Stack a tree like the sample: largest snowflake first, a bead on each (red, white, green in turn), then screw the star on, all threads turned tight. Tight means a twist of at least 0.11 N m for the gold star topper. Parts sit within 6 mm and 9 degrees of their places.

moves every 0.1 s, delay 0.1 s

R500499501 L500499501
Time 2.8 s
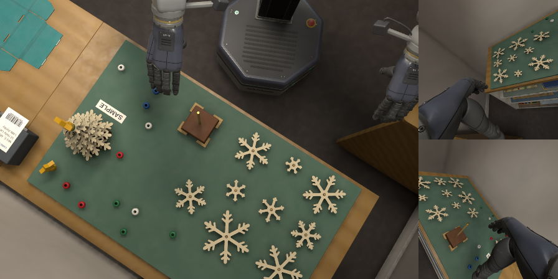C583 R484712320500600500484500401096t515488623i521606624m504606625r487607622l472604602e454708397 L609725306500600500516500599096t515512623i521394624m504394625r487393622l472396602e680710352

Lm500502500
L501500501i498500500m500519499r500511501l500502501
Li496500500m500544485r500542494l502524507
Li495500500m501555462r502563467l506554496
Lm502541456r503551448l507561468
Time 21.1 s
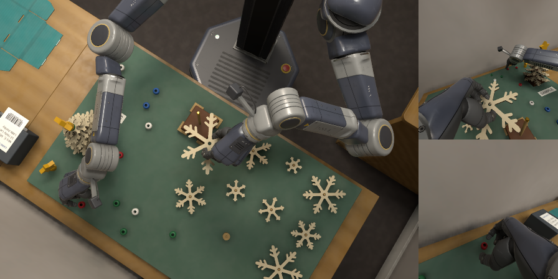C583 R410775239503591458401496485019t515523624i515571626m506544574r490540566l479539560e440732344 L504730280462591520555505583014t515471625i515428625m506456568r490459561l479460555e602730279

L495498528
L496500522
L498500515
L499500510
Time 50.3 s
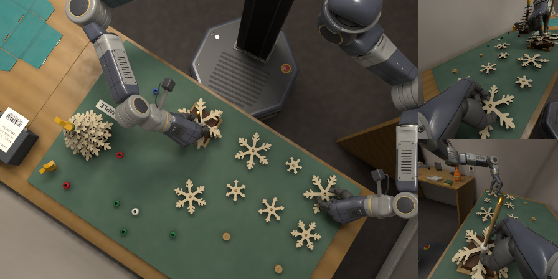C583 R495770296530590530577496437020t515522625i515571626m507544573r490540565l479539559e425733365 L589782243475590535586504550015t515474624i515433625m507456568r490459561l478460555e641743311

R493481494 L476468514500496500500e507492505
R487479485 L465470520500495500500e508494509
R480477478500503500500 L459471523500494500500e506496507
R476475474500507500500 L458471523500494501500e504495503
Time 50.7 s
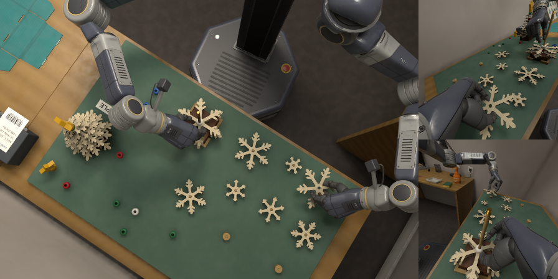C583 R492762293530591530577496437020t515522625i515571626m507544574r490540566l479539560e425729362 L579769249474591533584504555015t515475624i515433625m507456568r490459561l478460555e644740314

R478476478500512500500 L458471523500494501500e503492499
R481478484500516500500 L459471524500493500500e501490495
R482481487499518500500 L459471524500493500500e500486491
R483484488499518500500 L458471524500494501500e498481486
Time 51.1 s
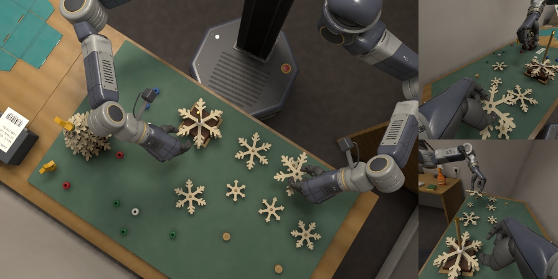C583 R483752283535590525565496424020t515522625i515571626m507544574r490540566l479539560e425722361 L561756259471591530578504563015t515475624i515433625m507456568r490459561l478460555e646737314

R483489488500518500500 L458472524500494501500e495478482
R483492487500518500500 L459472523501494501500e491476478
R483495487500518500500 L459472523501493501500e489471476
R484497487500518500500 L458472524500493500500
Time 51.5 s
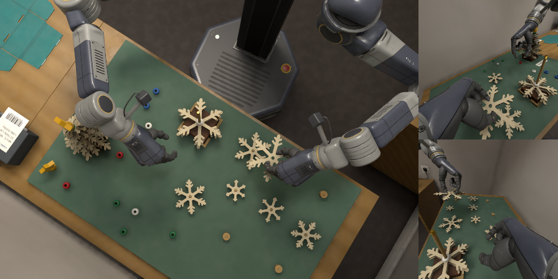C583 R475747276540590514542496409020t515522625i515571626m507544574r490540566l479539560e422718365 L543744269468591527572504570015t515475624i515433625m507456568r490459561l478460555e644727307

R483501487499518500500e496491508 L457475525500494500500
R483504487499518501500e498491507 L455479525500494501500
R483507487500519501500e498494504 L456484525500493501500
R483511487500519500500e499496501 L458488525501493501500
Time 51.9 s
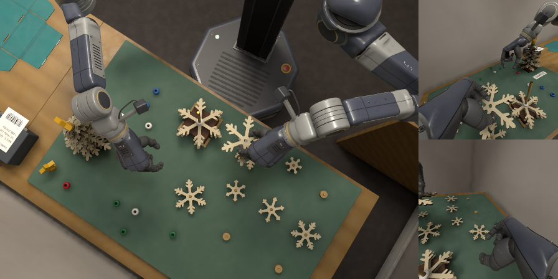C583 R468747269542591503516496401020t515522625i515571626m507544574r490540566l479539560e421714368 L524733280466591524565505576015t515475624i515433625m507456568r490459561l478460555e634711294

R483513486500518500500e500495501 L463492522501494500500e460484474
R483514486499518500500e501494499 L468495519500496500500e460494477
R483515485499518500500e501494498 L475498515500496501500
R483515486500518500500 L481500511500497501500
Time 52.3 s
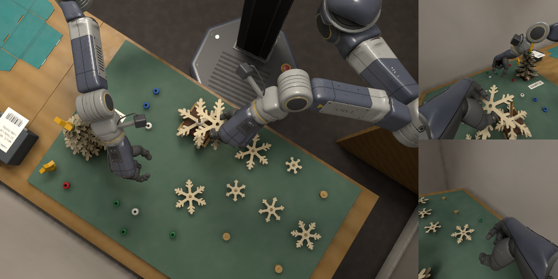C583 R460753262542590491487496401020t515522625i515571626m507544574r490540566l479539560e420712369 L507730289464591521558504581015t515475624i515433625m507456568r490459561l478460555e617702284

R484515486500518501500 L488500508
R484516486500519501500 L493500505500499500500
R484515485500519500500 L497500503
R484515485499518500500
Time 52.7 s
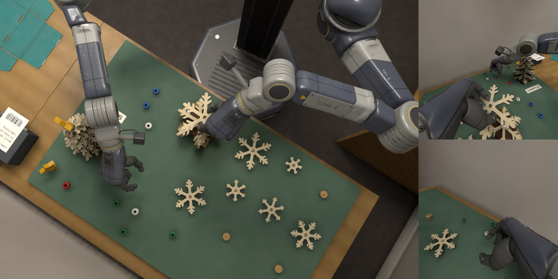C583 R452760256537591480461496408020t515522625i515571626m507544574r490540566l479539560e422709366 L501730293463591520556505583015t515475624i515433625m507456568r490459561l478460555e609699281

R484515486500518500500e509496484
R484515486500519500500
R485514486499518500500
R486514487500517500500
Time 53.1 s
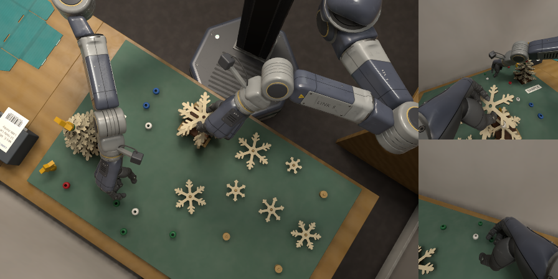C583 R444767248530591471437496423020t515522625i515571626m507544574r490540566l479539560e425707360 L500730293463591520555505583015t515475624i515433625m507456568r490459561l478460555e609699281

R487512488500515500500
R489510490500513501500
R492508493500510501500
R495505496500507500500
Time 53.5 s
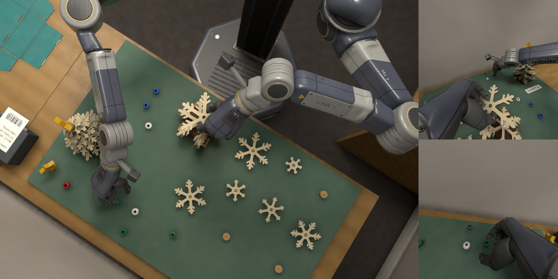C583 R437773242523591464421496439020t515522625i515571626m507544574r490540566l479539560e429711353 L500730293462591520555505583015t515475624i515433625m507456568r490459561l478460555e609699281

R496503497500505500500
R497503498500504500500
hold
R500500501
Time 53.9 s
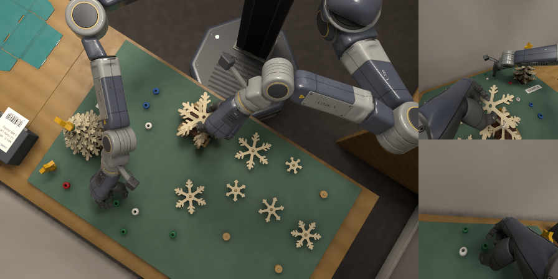C583 R435775240520591463416496446020t515522625i515571626m507544574r490540566l479539560e431712350 L500730293462591520555505583015t515475624i515433625m507456568r490459561l478460555e609699281

hold
hold
R500499501
hold
R501499500 L501500501
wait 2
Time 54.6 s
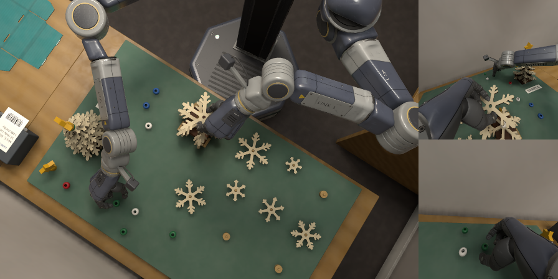C583 R435775240520591463416496446020t515522625i515571626m507544574r490540566l479539560e432712349 L500730293462590520555505583015t515475624i515433625m507456568r490459561l478460555e609699281

hold
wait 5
R498504500e503501496 L498500503
R495509498 L496501506
R493514497 L494503508
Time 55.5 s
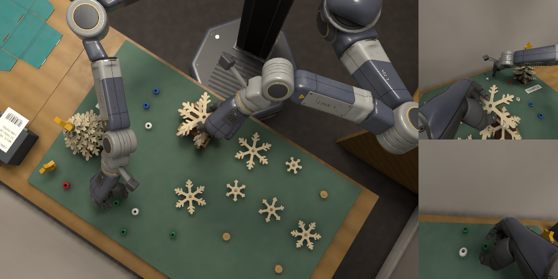C583 R435776240520591463416496446020t515522625i515571626m507544574r490540566l479539560e432712349 L500730293462590520555505583015t515475624i515433625m507456568r490459561l478460555e608699281

R493516497 L493504509
R496515498 L494504509
R499512500 L496504507
R500508502 L498505504
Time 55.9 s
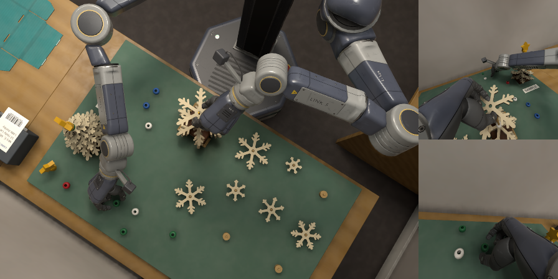C583 R432783238520591463416496446020t515522625i515571626m507544574r490540566l479539560e433717348 L497732296462591520555505583015t515475624i515433625m507456568r490459561l478460555e604698280

R501504501 L499505502
R501502501 L500505501
L500504499
L499503498
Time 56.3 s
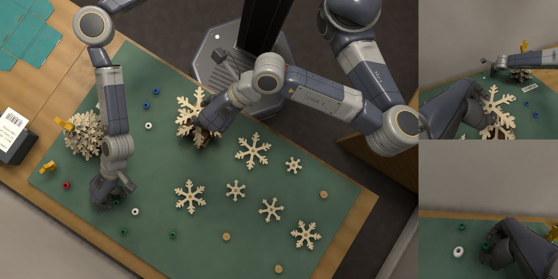C583 R432785238520591463416496446020t515523624i515571626m507544574r490540566l479539560e434718347 L497734297462590520555505583015t515475624i515433625m507456568r490459561l478460555e603699279

L500502499
L500502501
L501503501
Le500497501
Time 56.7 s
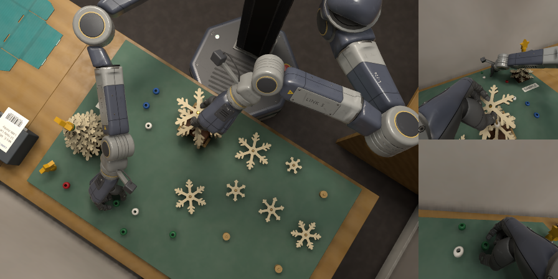C583 R432785238520591463416496446020t515523624i515571626m507544574r490540566l479539560e434718347 L496735297462590520555505583015t515475624i515434625m507456568r490459561l478460555e603700279

hold
L500499501
hold
Rt500504500i500495500 L500500501
Rt500505500i500494500 L500506501
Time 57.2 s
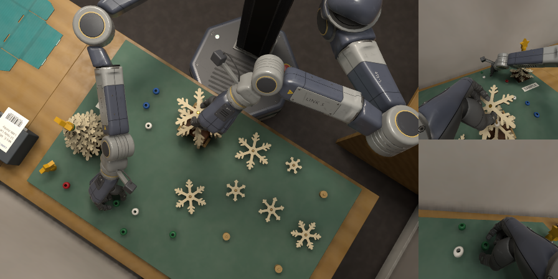C583 R432785238520591463416496446020t515523624i515571626m507544574r490540566l479539560e434718347 L496736297462591520555505583015t515475624i515434625m507456568r490459561l478460555e603699279

R501501501i500494500 L500514501
Rt500505500i500494500 L501524500
Rt499505500i500494500 L501532500
Rt499505500i500494500 L500535501e498519498
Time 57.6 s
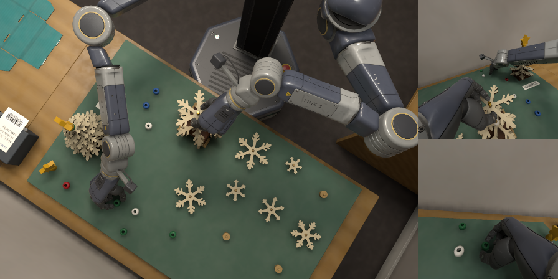C583 R432785238520591463416496446013t516526625i516564626m507544574r490540566l479539560e434718347 L496742297463591520555505583015t515475624i515434625m507456568r490459561l478460555e603703278

Rt499506500i500493500 L500536501e497518499
Rt500505499i501495499m500500499r500500499 L500535501e498520499
R500500501t500506498i501495498m500500497r500500497l500500498e501502500 L501532501e499521499
R500496501e501496499 L501526501
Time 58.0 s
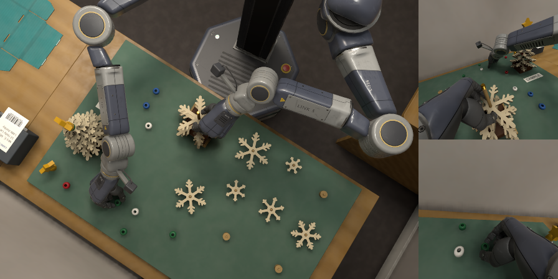C583 R432785238520591463416496446009t516528625i515560627m507544574r490540566l479539560e434718348 L496758297462590520555505583015t515475624i515434625m507456568r490459561l478460555e603712278

R501489502m500500497r500500497l501500497e500491499 L501520501
R506479503m500500497 L501513501
R513474507500499500500 L501507501t500496499i501504499
R525474513499497500500m500500498r499501498l500501499 L500503501t500499500i500501500
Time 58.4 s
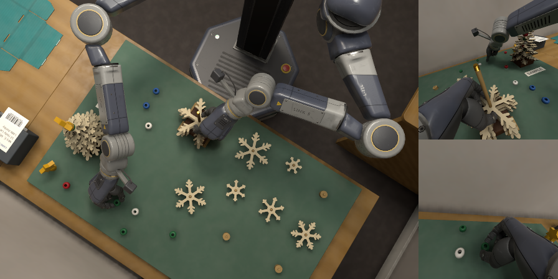C583 R433780239520591463416496446009t516529625i516560626m507544570r491540562l479539557e433715348 L496767297462590520555505583015t515475624i515434625m507456568r490459561l478460555e603718278

R537479518500495500500e495482507 Lt500501500i500499500
R544481521500494500500e497482505 L501500501t500502500i500498500
R546481522500494500500e498483505 L502500502t500503500i500497500
R546481522500494500500e500485503 Lt500504500i500496500
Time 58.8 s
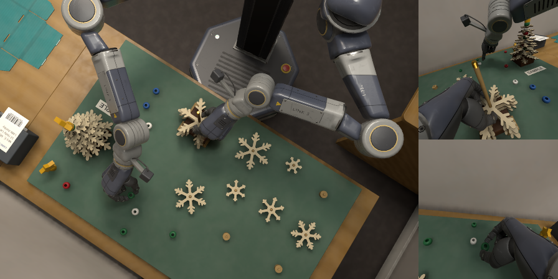C583 R448770245522590463419495441009t516529625i516560626m507544569r490541561l479540556e430707352 L496768297462590520555505583017t515476625i515432625m507456568r490459561l478460555e603719278

R546480521500494500500e502485501 L501498502t500505500i500493500m500500502r500500502l500500502
R546479522501494500500e503485500 L500492501t500503500m500500504l500501503
R544478524501494500500e504486499 L501486500i500498500m499500505r500500502
R539476528500494500500e502484503 L508483497r500500502l501501502
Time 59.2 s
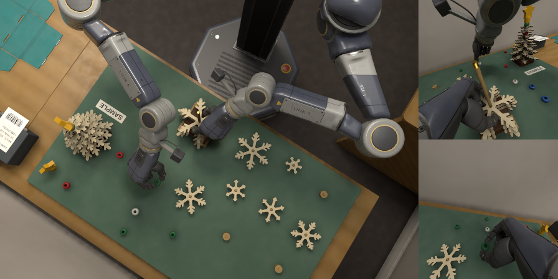C583 R468762254524591465425495434009t516529625i516560626m507544569r490541561l479540556e431700353 L497767297462590520555505583025t515481625i515425626m507457570r490459562l478460557e603718278

R534472531500494499500e500480508 L516481492r500500502
R528468534500493499500e498477514 L528483485m500500501r500500502l501500501
R522467536501493500500e493487517 L538489481500502500500l500500501
R515465538501494500500e487505518 L543501480500504500500r500501501
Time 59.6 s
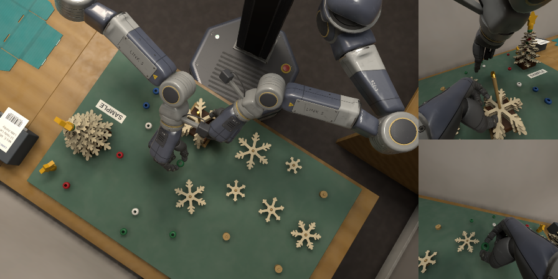C583 R483750267528590468431495427009t516529625i516560626m507544569r490541561l479540556e431691356 L504760293462591520555505583025t515481625i515425626m506457574r490459565l479461559e613712281

R510464538500494500500e483517518 L544513482500505500500
R507467538500494500500e485518516 L541520485500506500500
R505470538501495500500e487516514 L537521486500506500500
R505478536501495499500e490511514 L533518488500505500500
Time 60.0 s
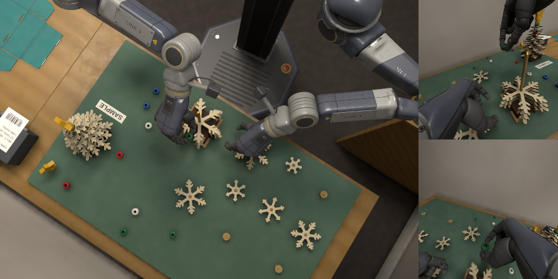C583 R489735284530591470438495422009t516529625i516560626m507544569r490541561l479540556e425694364 L522764285464590523561505579025t515481625i515425626m506457574r490460566l478461560e636710296

R505487533500495499500e493506514 L529515490499504500500
R504494528500497500500e494510508 L523512492499504499500
R503498522500498500500e496516502 L517509495500503499500
R502500515501498500500e496513501 L511506496500502500500
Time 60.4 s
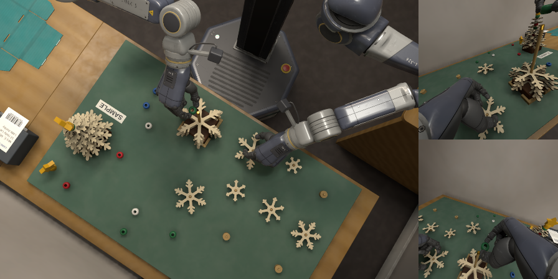C583 R492728298532591472443495418009t516529625i516560626m507544569r490541561l479540556e422698369 L535771280465590525566505575025t515481625i515425626m506457574r490460566l478461560e645708306

R501501509 L506504498
R501500505500499500500 L503502500500501499500
hold
hold
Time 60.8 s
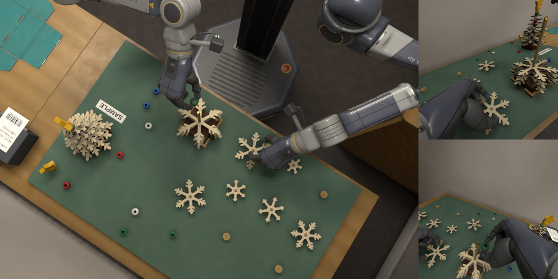C583 R493728303533591473445495417009t516529625i516560626m507544569r490541561l479540556e421701370 L539773278466590526568504573025t515481625i515425626m506457574r490460566l478461560e646710308

hold
hold
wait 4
R501500498 L498506500
R503501495 L497512498
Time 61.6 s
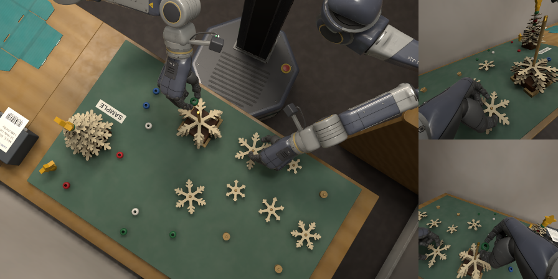C583 R493728303533591474445495417009t516529625i516560626m507544569r490541561l479540556e421701370 L539773278466591526568504573025t515481625i515425626m506457574r490460566l478461560e646710308

R505503492 L496517497
R505503491 L497519497
R504504493 L498518499
R503504495 L499514501
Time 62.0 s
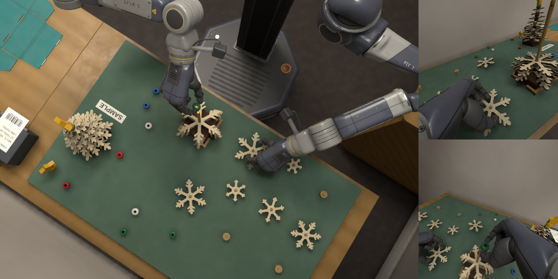C583 R494729299533591474445496416009t516529625i516560626m507544569r490541561l479540556e422701367 L537780277467591526568504573025t515481625i515425626m506457574r490460566l478461560e645715306

R502504498 L500509501
R501504499 L500505501
R500504500 L500502501
R499503500 Lt500499500
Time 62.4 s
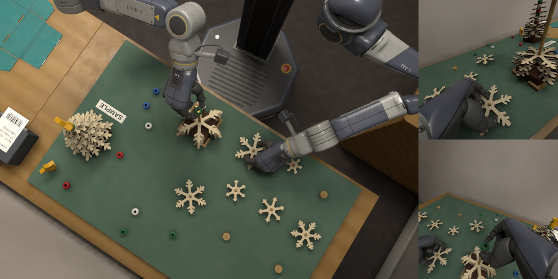C583 R495731297533591474445496417009t516529625i516560626m507544569r490541561l479540556e423702365 L537785277466591526568504573025t515481625i515425626m506457574r490460566l478461560e644718305

R499503500
R499503500
R499502501 Lt499499500
R500502502
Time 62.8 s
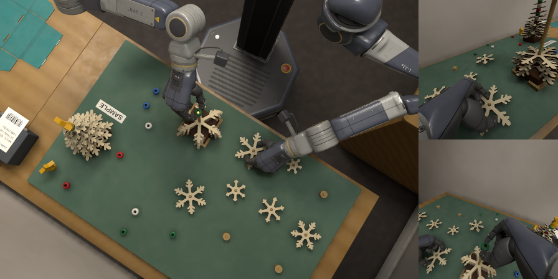C583 R495733297533591474445496417009t516529625i516560626m507544569r490541561l479540556e423703365 L537785277467591526568504573025t516481624i515425626m506457574r490460566l478461560e644718305

hold
hold
hold
R500506501e498501502 L500498501
